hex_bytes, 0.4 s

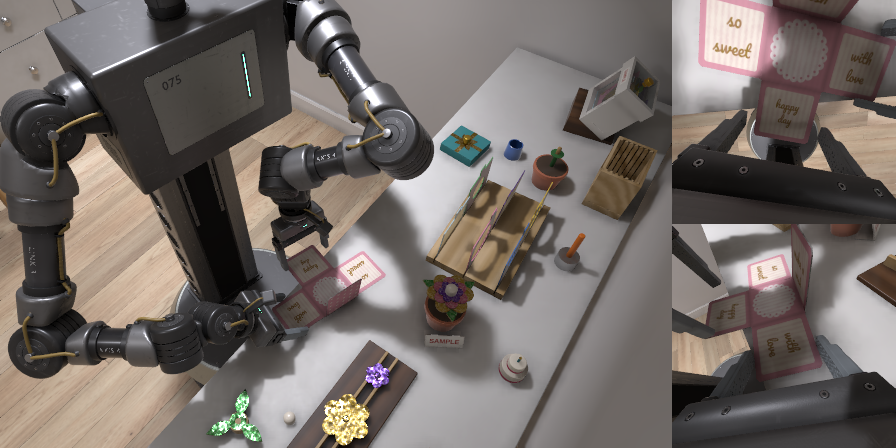R -99 990 506, 62 66 42, 56 0 -83, 87. L -72 970 651, 10 99 -14, -82 0 -58, 98. Camera 1806, 0 80 60, 100 0 0

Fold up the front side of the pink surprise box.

80080080080080080043C7A581091A81780A7BC21D
